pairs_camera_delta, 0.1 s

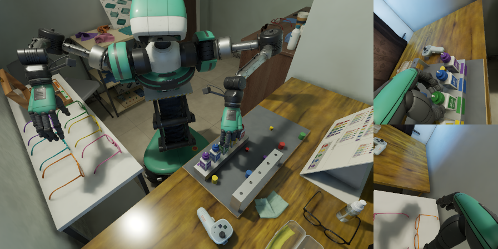R -420 -1 643, 5 71 70, 22 68 -70, 96, tips 15 -12 123, 21 106 124, 4 106 125, -13 107 122, -28 104 102. L 152 58 760, 5 70 71, 17 -71 68, 31, tips 15 -24 124, 24 -70 125, 7 -70 125, -10 -41 65, -22 -39 60. Base. Camera 706, -5 -71 -70

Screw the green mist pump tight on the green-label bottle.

R: position x=+0 y=+0 z=+0 | L: position x=-1 y=+1 z=+0 rotation rx=-1.5 ry=-17.9 rz=-18.8 grip=-1 thumb thumb_x=+0 thumb_y=+0 thumb_z=+0 index index_x=+0 index_y=+1 index_z=+0 middle middle_x=+0 middle_y=+0 middle_z=+0 ring ring_x=+0 ring_y=+0 ring_z=+0 little little_x=+0 little_y=+0 little_z=+0 | base forward=+0 left=+0 turn_left=+0.0
